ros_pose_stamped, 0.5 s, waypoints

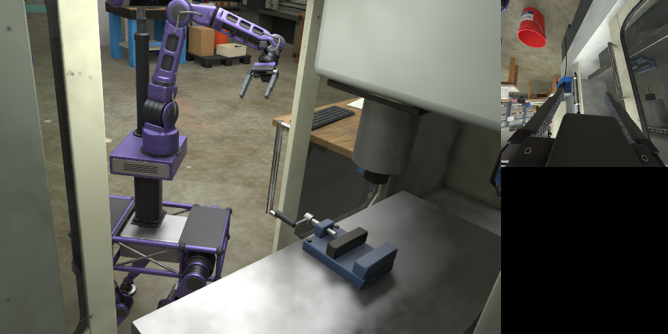R 368 -120 1211, -20 -82 -54, 92 -34 18, 80. Camera 416 -1505 1608, -2 90 -43, 99 7 9
pose: {position: {x: 0.3680, y: -0.1204, z: 1.2111}, orientation: {x: 0.741, y: 0.467, z: -0.345, w: 0.336}}
gripper: {position: 0.0800}

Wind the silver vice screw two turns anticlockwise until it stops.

pose: {position: {x: 0.3489, y: -0.1940, z: 1.1772}, orientation: {x: 0.906, y: 0.274, z: -0.260, w: 0.191}}
